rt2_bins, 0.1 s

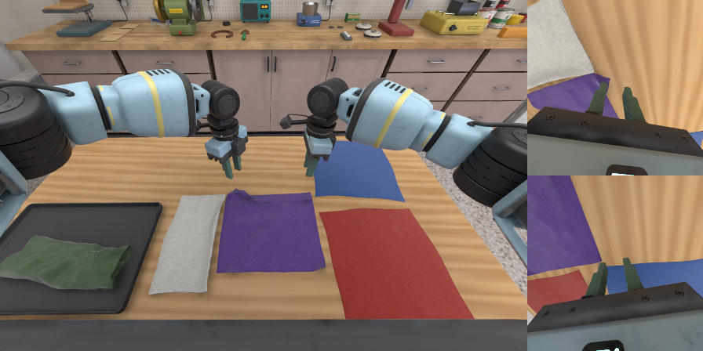R 576 -132 928, -8 5 -100, 100 0 -8, 29. L 568 86 927, -8 -5 -100, 85 -52 -4, 29. Base. Head 0 49. Camera 170 0 1357, 66 0 -75, 0 -100 0

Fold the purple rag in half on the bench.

0 127 128 129 128 126 128 187 127 128 131 127 126 117 188 128 128 128 128 128
